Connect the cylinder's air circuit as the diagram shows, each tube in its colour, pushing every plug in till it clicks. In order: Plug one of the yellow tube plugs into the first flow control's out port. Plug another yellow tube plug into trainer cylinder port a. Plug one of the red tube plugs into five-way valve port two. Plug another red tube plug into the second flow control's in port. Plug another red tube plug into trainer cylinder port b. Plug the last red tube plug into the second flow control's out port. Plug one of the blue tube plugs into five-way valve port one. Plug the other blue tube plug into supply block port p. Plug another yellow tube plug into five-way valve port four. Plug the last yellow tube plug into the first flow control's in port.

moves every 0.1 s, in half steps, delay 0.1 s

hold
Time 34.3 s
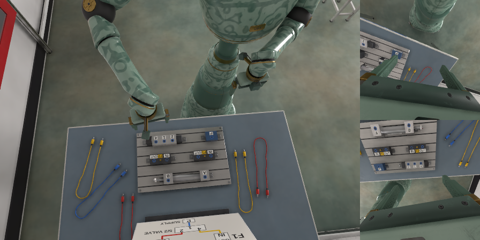C570 R478698318500600500403500476110e446620379 L575706358500600499597500525110e620660415

Le510498493
Le523496483
Le531494476
hold
R501498502
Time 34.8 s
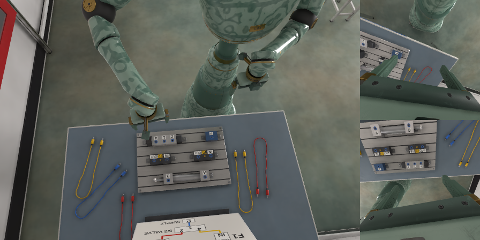C570 R478698318500600500403500476110e446620379 L575706358500600499597500525110e624659411

L501498502
hold
hold
hold
B500499496
B501497488
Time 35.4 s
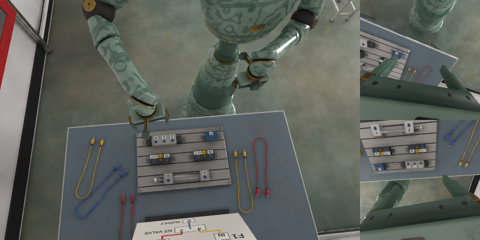C570 R478698318500600500403500476110e445620380 L575706358500600499597500525110e624659411

B501494477
B502491466
B503489456
B503487448
B503484440
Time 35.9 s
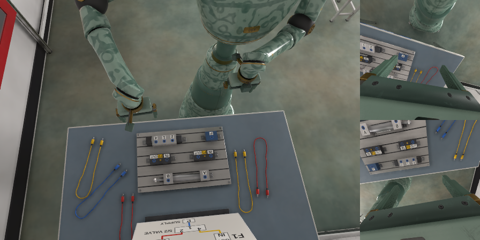C570 R461698328500600500401500488110e435620395 L562706356500600500599500513110e616659401

B503482434
B503481428
B503480423
B503480421
B504480422
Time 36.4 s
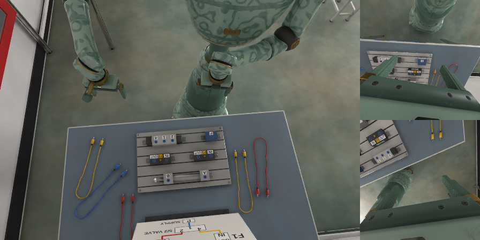C570 R428698356500600500401500515110e420620428 L533706356500600500599500486110e597659385

B504480422
B503480425
B503481429
B503483435
B503485441
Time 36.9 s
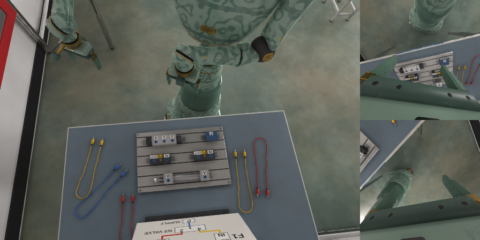C570 R402698395500600500409500542110e416620465 L503706365500600500591500459110e573659375

B503487450
B502489459
L502500499 B502492470
B501495480
B500498491
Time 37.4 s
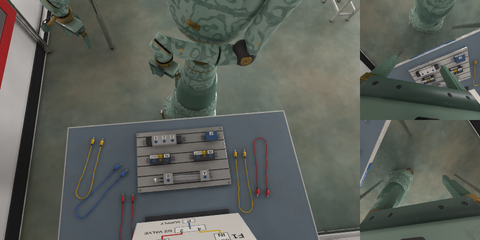C570 R393698418500600500417500555110e417620482 L489706373500600500584500446110e562659373

hold
hold
hold
hold
hold
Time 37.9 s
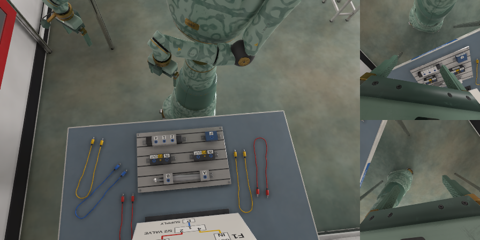C570 R393698420500600500417500556110e417620484 L488706374499600500583500444110e560659373

hold
hold
L506480493
L509458482
L518434463
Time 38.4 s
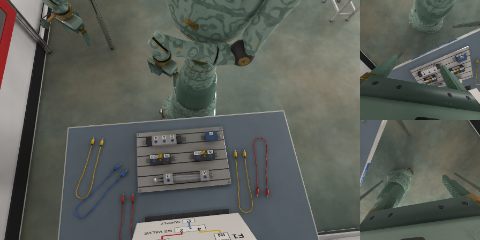C570 R393698420500600500417500556110e417620484 L489703373499600500583501444110e561659373

L527414445e500500496
L534408433e504488452
L534412426e516458371
L536410421e528418316
L542410416e536388315
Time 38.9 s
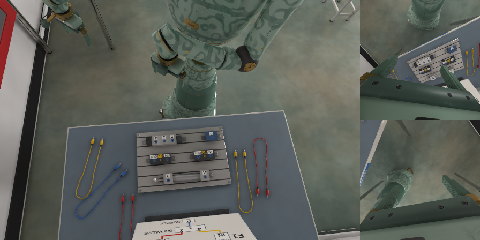C570 R393698420500600500417500556110e417620484 L496680357498600499583501444110e565651349

L545410417e540376346
L545406417e545370375
L545406417e548378406
L544408415e547398436
L543416413503498496500e547408454
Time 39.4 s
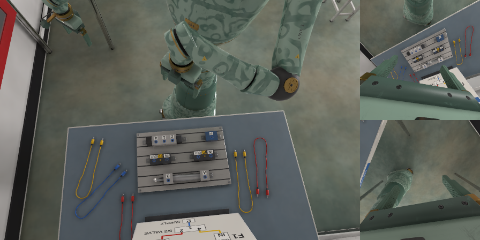C570 R393698420500600500417500556110e417620484 L506658337499600499583500444110e574625322

L542422416e545416465
L535434430
L530450442500500500500
L522468458e525468492
L514482473e517472494
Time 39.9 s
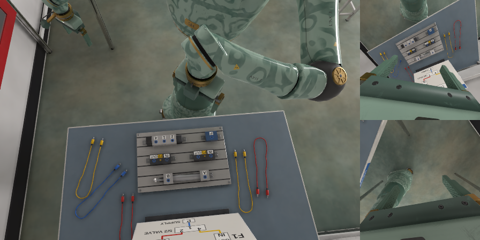C570 R393698420500600500417500556110e417620484 L516639316500600500583500444110e585606314

L507492486
hold
hold
hold
hold
hold
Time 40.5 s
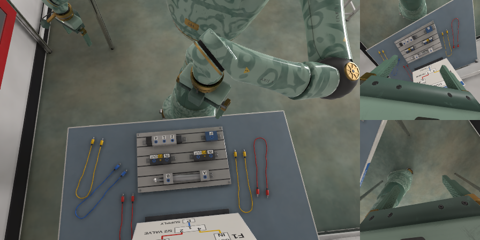C570 R393698420500600500417500556110e417620484 L518636313500600500583500444110e587602313

R500502500 L500502500
R500508500e499506498 L500508500e505494497
R500516500e497512499 L500516500e509490496
R501522502e496520502 L502524499e509498496
R501528502e498526501 L503530501e507510497
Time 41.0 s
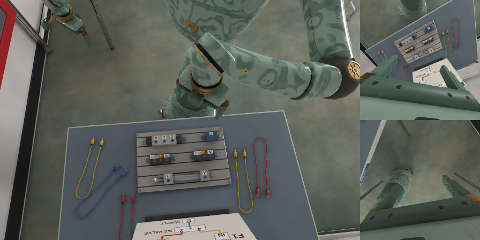C570 R393700420500600500417500556110e417621484 L518639313500600500583500444110e588601313

R500536500e497532499 L501534502e505516497
R500542500e497538499 L500540500e504522498
R500548500e499542498 L500548500e504528498
R500548500e499542498 L500548500e504530498
R503546501e499542498 L502546499e504532498
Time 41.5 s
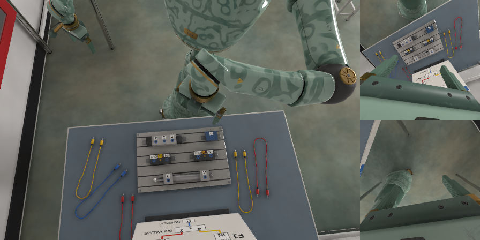C570 R393713420500600500417500556110e417633483 L518652313500600500583500444110e589608312

R503540501e498538501 L502540499e504530498
R501540502e498540501 L501542502e502532499
R500540500e497540499 L501542502e501534497
R500542500e497540499 L500540500e501534497
R500542500e497540499 L500542500e501536497
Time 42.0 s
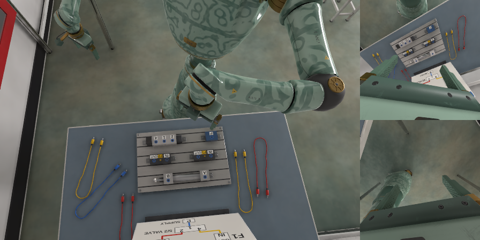C570 R393725420500600500417500556110e416644483 L518664312500600500583500444110e590617311

R500544500e499542498 L500542500e501536497
R501542502e499540498 L501540502e501534497
R503538501e497536499 L501538502e501532497
R500536500e497534499 L500538500e501532497
R500538500e497536499 L500538500e501532497
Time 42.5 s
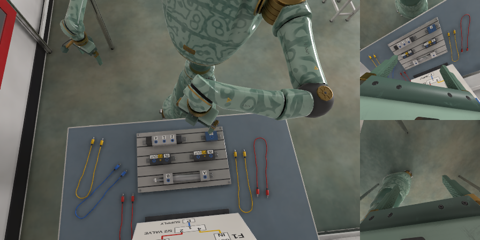C570 R393735420500600500417500556110e416653483 L518674313500600500583500444110e590625311

R500538500e497536499 L500538500e501534497
R501538502e497536499 L503538501e501534497
R500534500e496534500 L502534499e501532497
R500538500e496536500 L500538500e500534496
R500542500e497540499 L500544500e500538496
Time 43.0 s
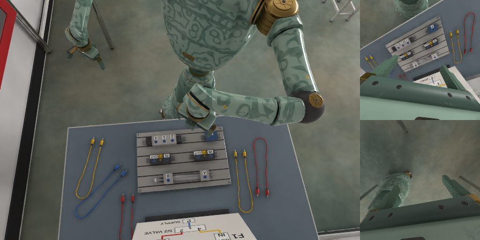C570 R393746420500600500417500556110e415663483 L518684312500600500583500444110e590634310

R500542500e497538499 L500542500e500536496
R500538500e497536499 L500538500e500534496
R503536501e496534500 L501536502e500534496
R501538502e495536498 L501540502e500536496
R500542500e496538497 L500542500e500538496
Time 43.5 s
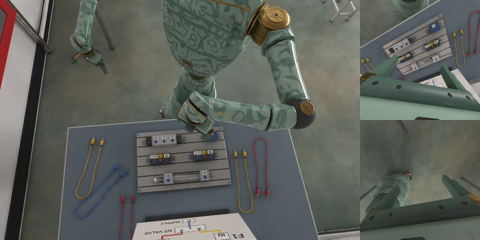C570 R393757420500600500417500556110e414673483 L518696312500600500583500444110e590644309

R500538500e496536497 L500538500e500534496
R501538502e495534498 L500538500e500532496
R501538502e495534498 L501538502e499534494
R500538500e495534498 L501536502e499534494
R500538500e495534498 L502538499e499534494
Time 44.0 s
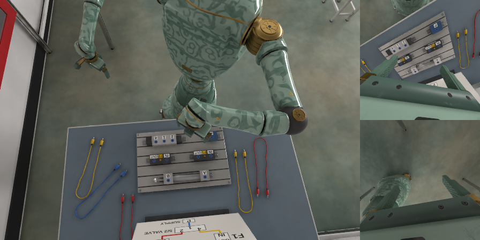C570 R393768420500600500417500556110e413682483 L518707313500600500583500444110e590653307

R502538499e495534498 L502540499e499536494
R500538500e495534498 L500538500e499534494
R501540502e494534496 L501540502e499534494
R501538502e494532496 L501538502e499534494
R500534500e494528496 L500534500e499530494
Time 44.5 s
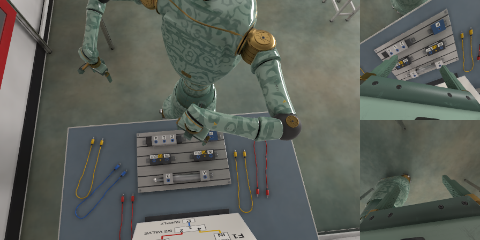C570 R393779420500600500417500556110e412692482 L518718312500600500583500444110e590663305

R500530500e492526497 L500530500e499526494
R500524500e491522500 L501522502e499524494
R500516500e494514501 L501516502e500516496
R500508500e497506499 L501508502e500504496
Le500494500
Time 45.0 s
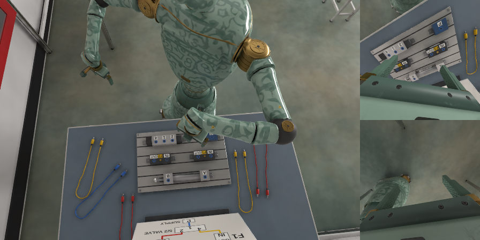C570 R393785420500600500417500556110e410698482 L518724313500600500583500444110e590669303

hold
hold
hold
hold
L527508496509494500460
L555518489518486500460
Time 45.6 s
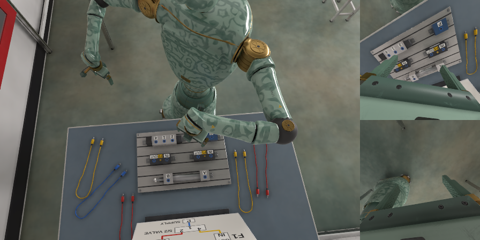C570 R393786420500600500417500556110e410698482 L518724313500600500583500444110e590669304

L587532483529478500460
L610544481537474498476
L621552480541472494500
L619554479542472491500
L614560479541472489500
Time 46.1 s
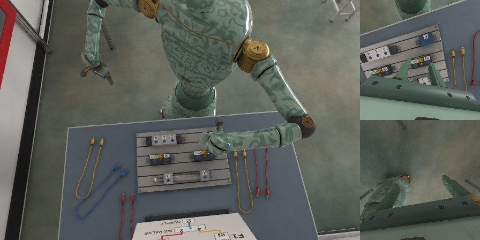C570 R393785420500600500417500556110e410698482 L545735307499595532593512467046e616676313

L612566480541472487500
L604576482540474486500
L596584483539476484500
L574584487539480484500
L549578492536482483500
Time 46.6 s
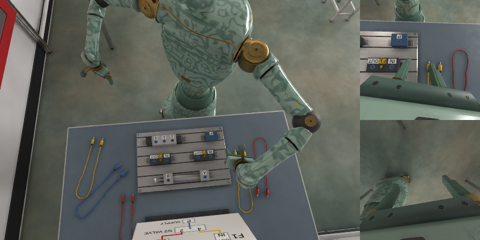C570 R393786420500600500417500556110e410698482 L571753302497578562599509493046e619682315

L524560495524488486500e452550483
L508540498512496492500e471544496
L501520502503500496500e490526502
hold
hold
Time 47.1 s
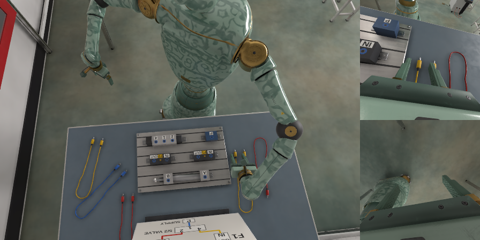C570 R393786420500600500417500556110e410698482 L578767301498564577600500503046e610694312

hold
hold
hold
hold
L501508506500500500484
L502516513
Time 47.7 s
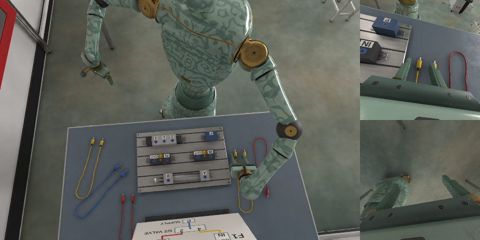C570 R393786420500600500417500556110e410698482 L578767301498565576600500503046e610694312

L502520513
L500520509
L500520504
L501518502500502500500
L500514500
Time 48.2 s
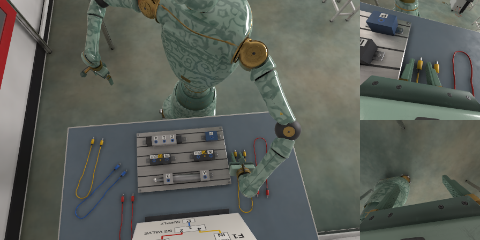C570 R393786420500600500417500556110e410698482 L578773303498564577600500503030e609697313

L500510500
hold
hold
hold
L502504499500500500470
hold
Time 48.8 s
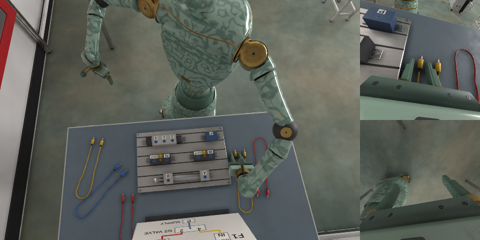C570 R393786420500600500417500556110e410698482 L578774303498564577600500502030e608698313

L503502501499500498500
hold
hold
hold
hold
hold
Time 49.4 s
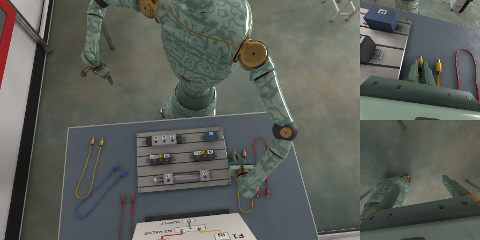C570 R393786420500600500417500556110e410698482 L578774303498564577600500503011e608698313

L503488501
L500470500497500499500
L488444499486500498500
L475424499472500498500
L459420497454498497500
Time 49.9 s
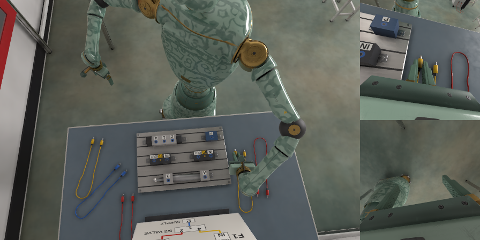C570 R393786420500600500417500556110e410698482 L576766303499570571600499502011e613693313

L447426496443498496500
L433436494437500494500
L421446493437500494500
L417460493438500496500
L412472491437500497500
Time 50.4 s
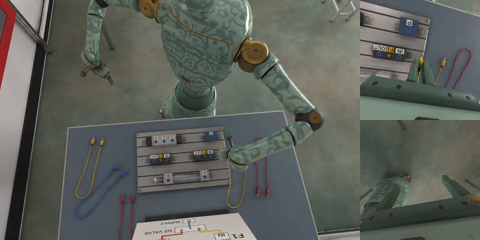C570 R393786420500600500417500556110e410698482 L557748301503598517600496505011e622681317

L410486492437498497500
L410498492437498497500
L414514492435498498500
L425528491435500498500
L448538494440500500500
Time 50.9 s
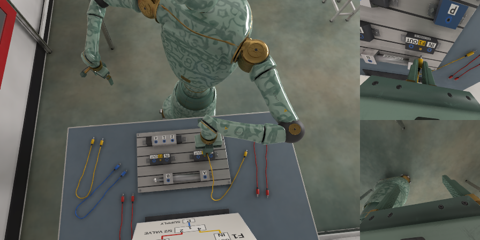C570 R393786420500600500417500556110e410698482 L533749299506591458600498509011e600686307

L470542497449500500500
L487534500467500500500e454530495
L496522500484500499500e477514498
hold
L503504501
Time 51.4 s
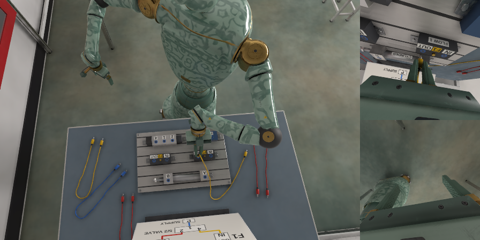C570 R393786420500600500417500556110e410698482 L528756299505577436600500509011e589693305

L503502501500500500500
hold
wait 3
L502500499
L503506501
L504510500
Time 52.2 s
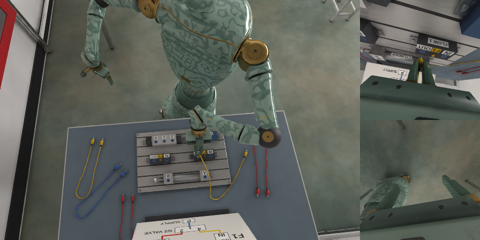C570 R393786420500600500417500556110e410698482 L529757298505577436600500509011e589694306

L503510501
L503510501
L501512502
L500512500
L500510500
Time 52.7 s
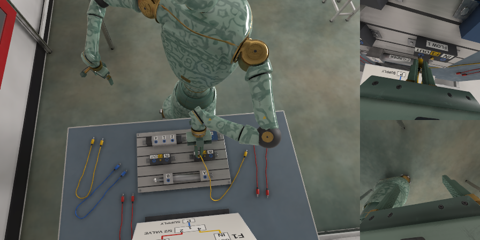C570 R393786420500600500417500556110e410698482 L529760299506577436600500509011e589695306

L502510499
L502514499
L502518499
L502520499
L502522499
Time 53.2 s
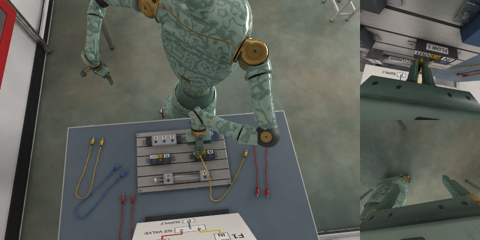C570 R393786420500600500417500556110e410698482 L529761299505576435600501509011e588696306

L502526499
L502530499
L504534498
L504536498
L504536498
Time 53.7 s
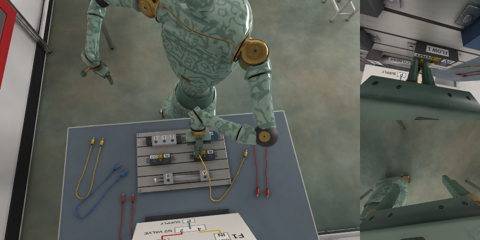C570 R393786420500600500417500556110e410698482 L529763299505575434600501509012e588698307

L500502496500500500500
hold
hold
hold
hold
